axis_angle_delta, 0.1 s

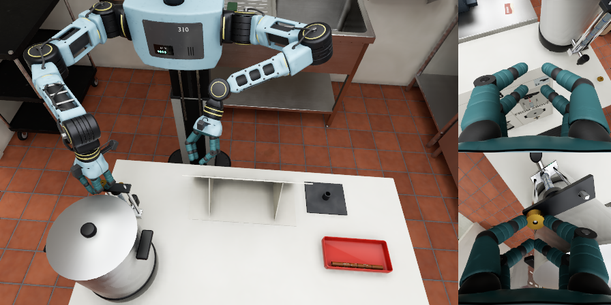R 612 -167 1200, 18 -11 -98, 50 86 0, 18, tips 19 -16 130, 19 18 131, -19 4 127, -19 -6 127. L 491 117 1198, 66 -25 -71, -35 -94 1, 17, tips 19 17 131, 19 -17 131, -19 -17 131, -19 17 131. Base. Camera 1007 219 1984, -57 -1 -82, -5 100 3

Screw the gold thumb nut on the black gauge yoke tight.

right position: -0.8 -0.7 0.0; rotation: 0.00 0.00 -1.00 37.0; gripper: 0.3; thumb: 0.0 1.8 -0.8; index: 0.0 -2.8 -1.4; middle: 0.0 -1.6 -1.0; ring: 0.0 1.5 -0.9
left position: 0.0 0.0 0.0; rotation: -0.92 0.27 -0.28 0.1; gripper: 1.8; thumb: 0.0 0.0 0.1; index: 0.0 0.0 0.0; middle: 0.0 0.0 0.0; ring: 0.0 0.0 0.0
base: 0.0 0.0 0.0
